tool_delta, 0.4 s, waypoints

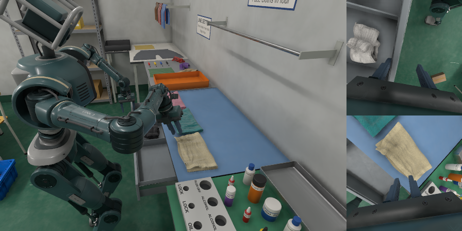R 15 525 730, 36 93 2, 89 -34 -31, 24. L -322 709 1247, 2 100 1, -98 2 -21, 67. Base. Camera 1472, 0 52 86, 100 0 0

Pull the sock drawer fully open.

R499499499500500500500 L501549498497500499498 B500500500
